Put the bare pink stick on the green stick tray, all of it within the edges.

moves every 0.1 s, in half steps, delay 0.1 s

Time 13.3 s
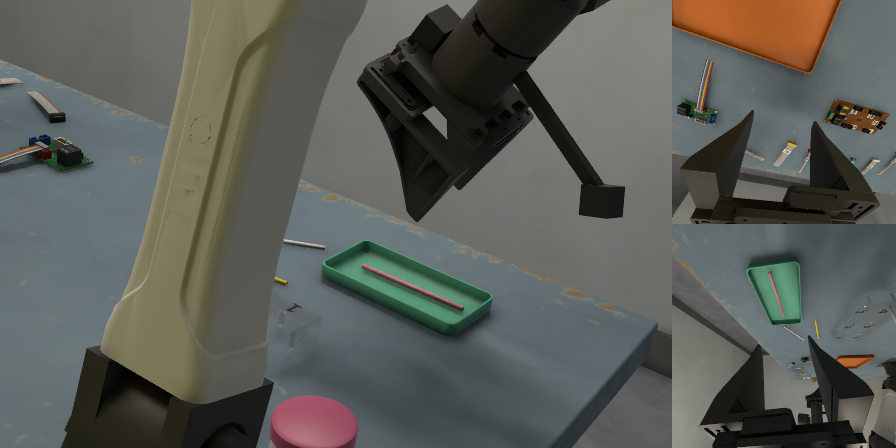C526 R530578428456580541443510418060 L396578485500600499411501546075

done
